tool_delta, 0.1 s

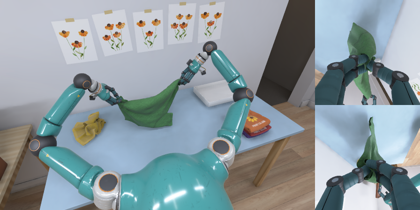R 107 485 857, -63 77 -4, 7 1 -100, 0, tips 0 -3 140, 12 5 144, -12 7 144. L -248 508 747, 40 76 51, -24 -46 86, 0, tips 0 6 143, 12 -6 144, -12 -6 145. Base. Camera 843, -4 60 80, 100 6 0

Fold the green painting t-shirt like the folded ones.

R481502488502497502500t500520487i500482490m500480489 L501493516500499497500t500475482i500518490m500521489 B500500500
